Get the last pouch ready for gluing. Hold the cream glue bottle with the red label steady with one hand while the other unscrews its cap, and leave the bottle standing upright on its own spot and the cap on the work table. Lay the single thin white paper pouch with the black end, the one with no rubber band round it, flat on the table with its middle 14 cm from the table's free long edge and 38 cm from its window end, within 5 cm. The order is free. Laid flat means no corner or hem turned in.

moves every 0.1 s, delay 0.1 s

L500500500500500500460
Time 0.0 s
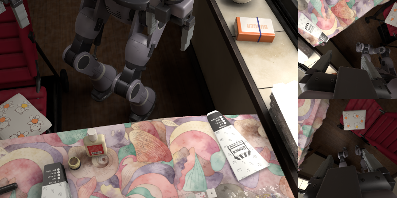C554 R398647432500600500418500557094e360601493 L510640405501600500418500557094e566587450

L505504496500497500460
L513510490499493500460
L524517482498488500500
L532524476497483500500
L537527472497480501460
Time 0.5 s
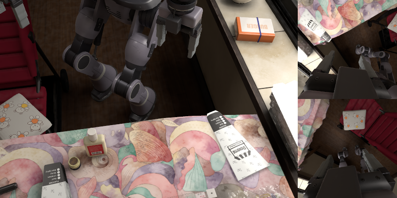C554 R398647432500600500418500557094e360601493 L517646400501600499411501546064e567587452

L539529471497479500462
L538529472497479500500
L537530472497480500500
L537532472496479500500
L536535474496479500500
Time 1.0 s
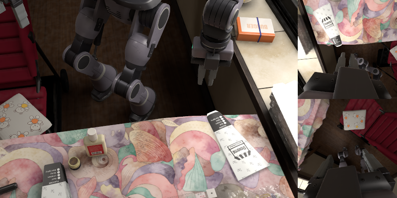C554 R398647432500600500418500557094e360601493 L538662385501600494400502508016e567589452

L534538475497479500500
L532539476497479500500
L530540477497479500500
L527540479497480500500
L521536484497483500500
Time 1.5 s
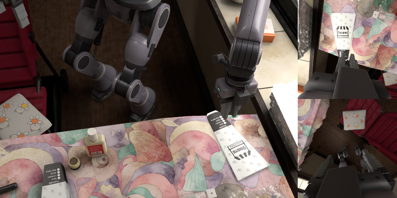C554 R398647432500600500418500557094e360601493 L556682372504599490405501469016e566599444

L514527489497488500500
L508515494498493500500
L503506497
L500501499
hold
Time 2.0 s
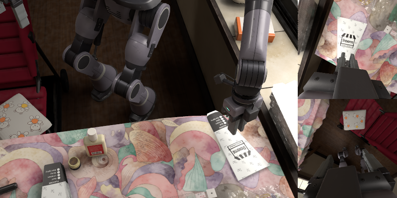C554 R398647432500600500418500557094e360601493 L562692368506599487411500455016e565607439

hold
hold
L500509500
L500518500
L500525500
L501526500
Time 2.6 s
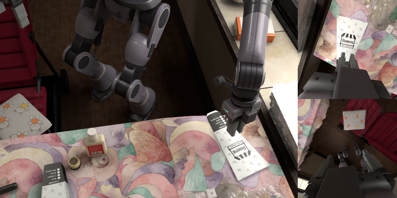C554 R398647432500600500418500557094e360601493 L562696368506599487411500455016e564609439

L500523500
L500517500
L500512500
L500509500
hold
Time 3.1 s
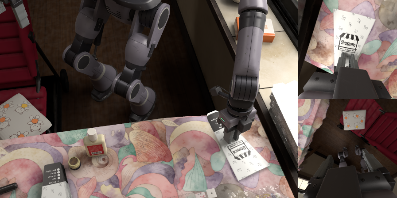C554 R398647432500600500418500557094e360601493 L562707368506599487411500455016e563615436

hold
L500500500
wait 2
L500502500
L500504500
hold
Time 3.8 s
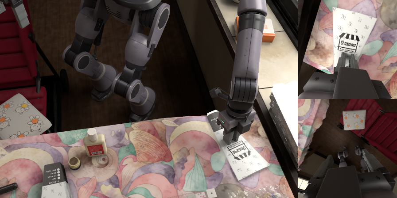C554 R398647432500600500418500557094e360601493 L562708368506599487411500455016e562616436

hold
hold
L490504499500501500500
L479504498500502500500
L467504497500504501500
L459504496500505501500
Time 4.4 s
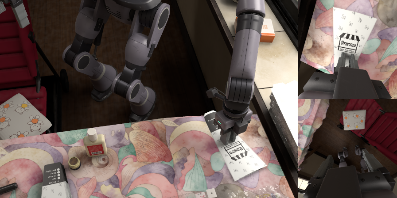C554 R398647432500600500418500557094e360601493 L558708367507599487410500456016e562617436

L454504495500505501500
L453504495501505501500
L453503494501506500500
L453503492500506500500
L453503491500505501500
